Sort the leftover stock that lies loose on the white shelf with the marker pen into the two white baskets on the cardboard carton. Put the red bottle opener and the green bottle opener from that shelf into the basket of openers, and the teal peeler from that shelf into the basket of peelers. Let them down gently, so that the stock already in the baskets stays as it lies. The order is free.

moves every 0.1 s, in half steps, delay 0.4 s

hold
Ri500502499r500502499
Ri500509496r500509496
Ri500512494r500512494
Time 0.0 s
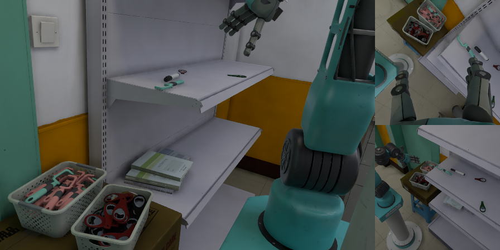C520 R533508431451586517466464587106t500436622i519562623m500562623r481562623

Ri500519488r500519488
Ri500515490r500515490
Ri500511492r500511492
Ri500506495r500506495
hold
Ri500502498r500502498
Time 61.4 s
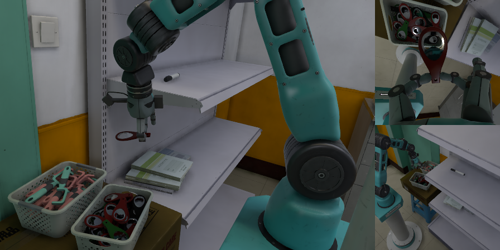C520 R479575414509596525490476597013t500482607i519568621m500510610r481565622

R490560483501476494500
R493542487500484497500
R498522494499492498500
R499510498
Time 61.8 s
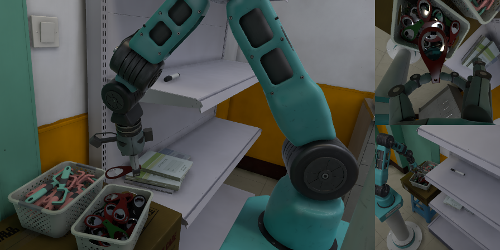C520 R475595406508596528463477590013t500482607i519568621m500510610r481565622

R500502500500498500500
hold
hold
hold
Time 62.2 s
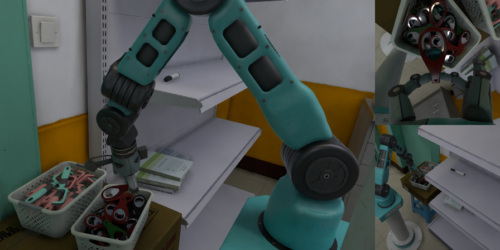C520 R474604403507595529451478584013t500482607i519568621m500510610r481565622

R498508497
R494518492
R487532485
R484544482
R486558483
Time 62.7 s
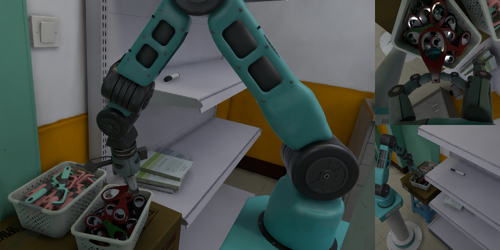C520 R474605403507595530450478584013t500482607i519568621m500510610r481565622

R488562487
R493554493
R498540497
R500526500
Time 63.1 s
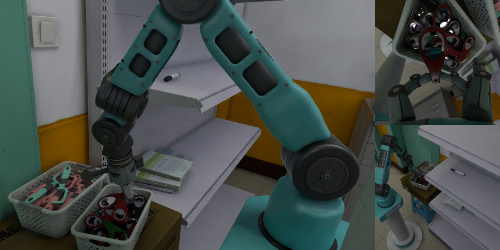C520 R471612400507595530450478584013t500482607i519568621m500510610r481565622

R500520500
R500516500
R500514500
R500508500
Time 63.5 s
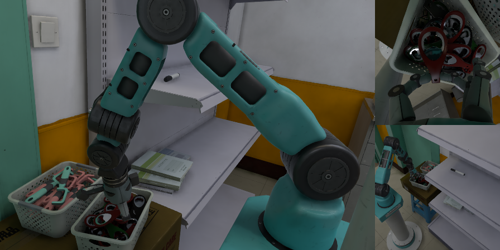C520 R470623398507595530450478584013t500482607i519568621m500510610r481565622

hold
hold
R500498500t500507496m500490494
Rt500502499m500496498
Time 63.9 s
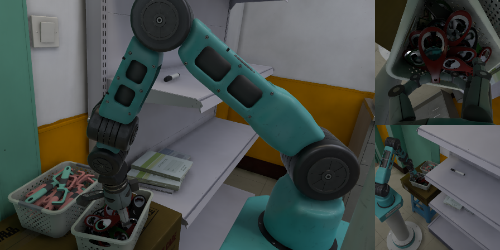C520 R470625398507595530451478584013t500482607i519568621m500510610r481565622

R500496500t500499500m500501500
R500496500
R500496500t500499500
R500496500t500498500i500504498m500504500r500505498
Rt500495500i500510494m500508499r500511494
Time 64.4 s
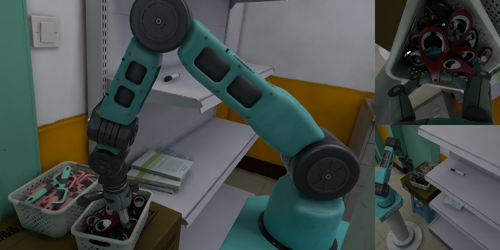C520 R470626398507595530450478584013t500482608i519568621m500510610r481565622

Rt500494500i500513491m500509499r500512493
Rt500496500i500512492r500511493
Rt500499500i500509493r500510493
Rt500502500i500506495m500501500
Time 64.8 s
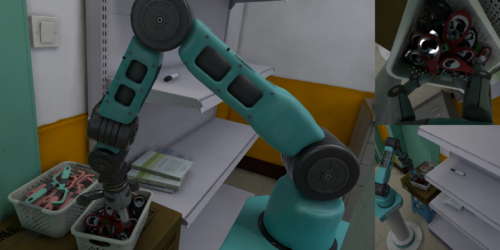C520 R470625398507595530450478584016t500481607i519570620m500512610r481568621

R500492500t500499501i500504497m500503500r500506495
R500484500t500494501m500506500r500504497
R500474500t500491501m500510500
R503466500t500492501
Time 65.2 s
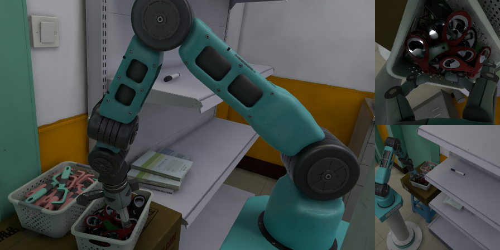C520 R470625398507595530450478584028t500477607i519582612m500520609r481580614

R509450499497500507500
R519434496493498515500
R537422490488498524500
R554416486484496529500t500499499
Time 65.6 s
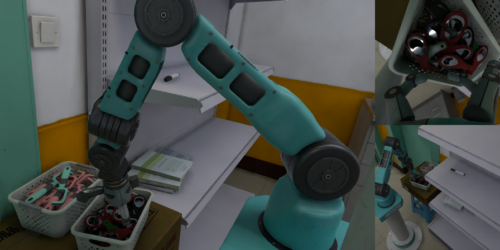C520 R470621398507595530450478584039t500472608i519586609m500526609r481586609

R564416483483496532500
R566420482485496531500
R560432484487496527500
R543446488488496521500
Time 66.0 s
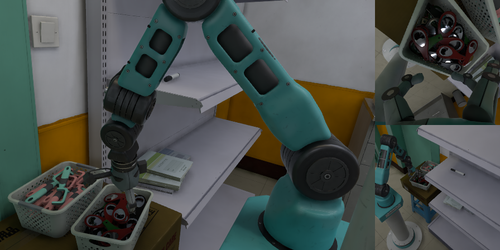C520 R475607397495597524452477585046t500468608i519586609m500530609r481586609

R523470494
R506488498498500504500
hold
hold
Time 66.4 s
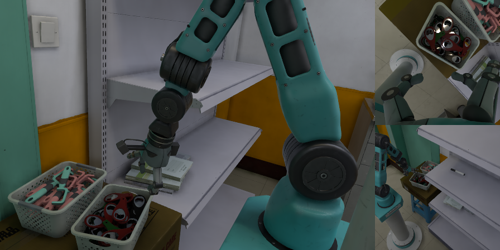C520 R486593394476596514454476586047t500468607i519586609m500530609r481586609

hold
hold
hold
hold
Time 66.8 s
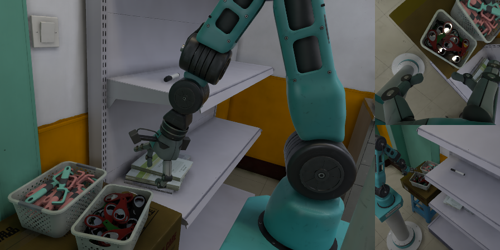C520 R489589393470595511455476586047t500468607i519586609m500530609r481586609

hold
hold
hold
hold
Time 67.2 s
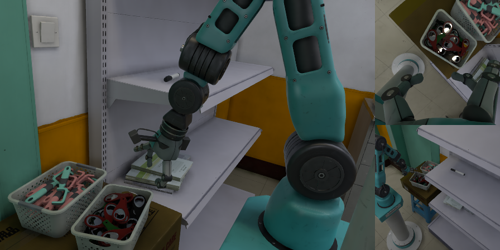C520 R489589393471595511455476586047t500468607i519586609m500530609r481586609

hold
hold
hold
hold
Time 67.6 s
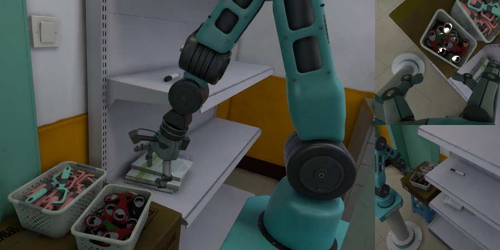C520 R489589393471595511455476586047t500468607i519586609m500530609r481586609

done
